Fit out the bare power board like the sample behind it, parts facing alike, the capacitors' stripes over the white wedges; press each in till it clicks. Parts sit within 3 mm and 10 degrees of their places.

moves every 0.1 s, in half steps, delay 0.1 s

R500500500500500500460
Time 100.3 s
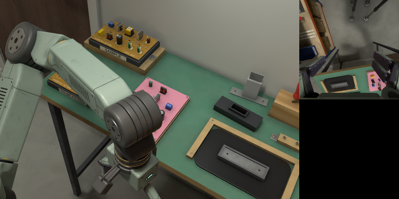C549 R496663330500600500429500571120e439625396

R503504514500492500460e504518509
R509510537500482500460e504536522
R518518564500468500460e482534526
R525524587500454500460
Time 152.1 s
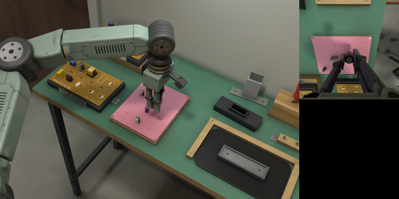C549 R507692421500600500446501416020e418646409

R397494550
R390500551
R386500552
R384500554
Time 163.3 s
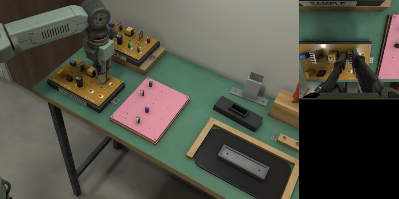C549 R465703457500600501584500446015e391647405

hold
R502496500500500500510
R502496500500500500508
hold
hold
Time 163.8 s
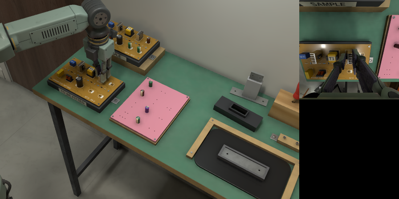C549 R466702456500600501584500446023e391646405

R498490500
R498472500
R510464498
R530470496
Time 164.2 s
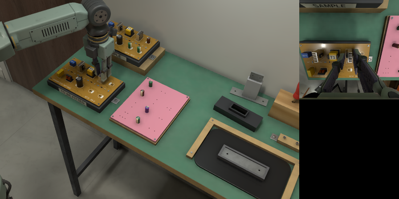C549 R466698457500600501584500446023e392644404

R554480496
R576488494
R594492492
R604498493
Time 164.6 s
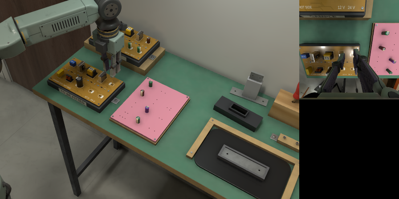C549 R478694456500600500584500446023e405643407

R604502493500500500500
R600506491
R584514492
R566526494
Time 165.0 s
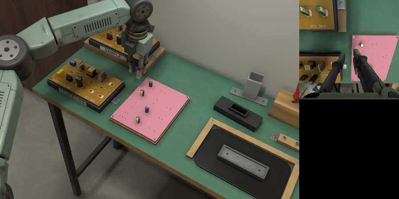C549 R500695454500600500584500446023e425645408

R542530498
R518526501
R502516500
R498510500
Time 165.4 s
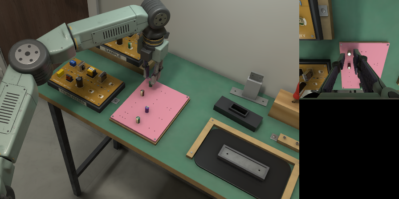C549 R507700453500600500584500446023e429648408

hold
hold
R500500500
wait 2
R500516500
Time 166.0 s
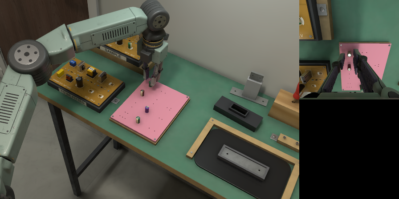C549 R507701454500600500584500446023e429648409

R500530500
R500528500
R500516500
R500506500
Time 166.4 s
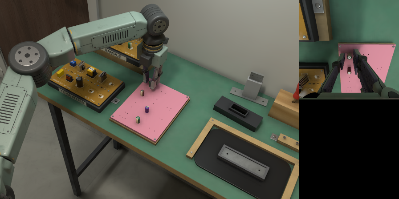C549 R507706454500600500584500446023e428650409

hold
hold
R500500500500500500476
hold
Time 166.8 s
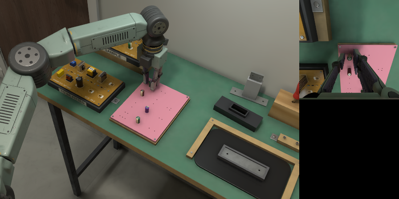C549 R507706454500600500584500446023e428651409

hold
hold
hold
hold
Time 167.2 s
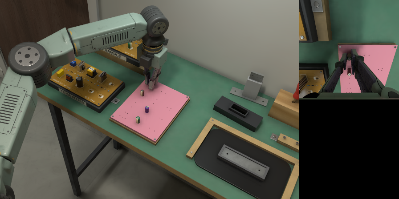C549 R507706454500600500584500446011e428651409

hold
hold
hold
hold
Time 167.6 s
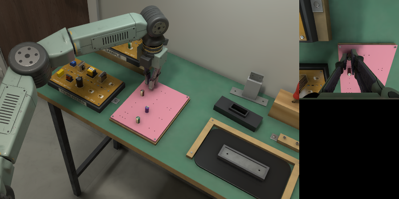C549 R507706454500600500584500446010e428651409

hold
hold
R500476498
R498452498500502500500
R483432495500518500500
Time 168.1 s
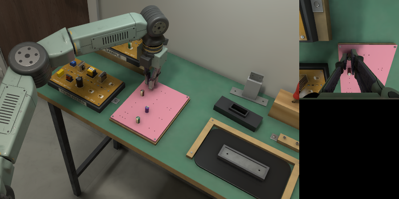C549 R507703453500600500584500446010e429648409

R460434493500536500500
R437452489500554500500
R420478485498570500500
R409494481498582502500
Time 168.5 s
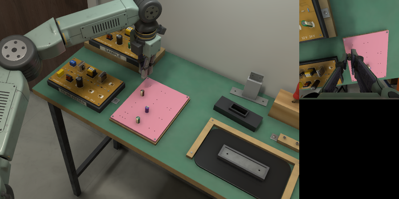C549 R497691451500600501564500423010e416643408

R401500480498590502500
R396502479498594500500
R396502479498592500500
R405506479498586502500
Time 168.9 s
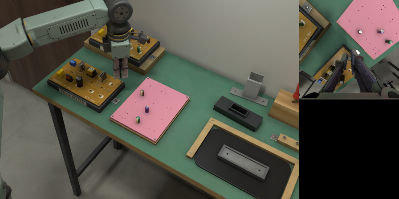C549 R476691447501600501504501400010e394645405

R411510482498580502500
R430522487498564500500
R449536491498548500500
R473540495500526500500
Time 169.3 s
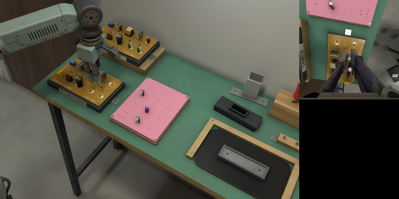C549 R459694443501600500453501412010e380651401

R491536498
R500526500
R500516500
R500506500500500500500
